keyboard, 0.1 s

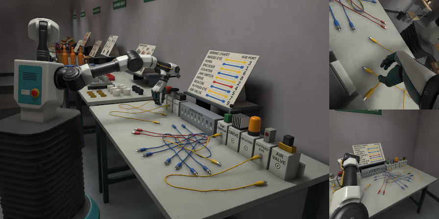R -14 437 1594, 6 99 8, -59 10 -80, 23, tips 15 27 124, 24 66 125, 6 66 125, -10 40 66, -21 39 59. Base. Camera 522, 1 29 96, 100 -3 0

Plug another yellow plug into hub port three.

> d5 f13 s3
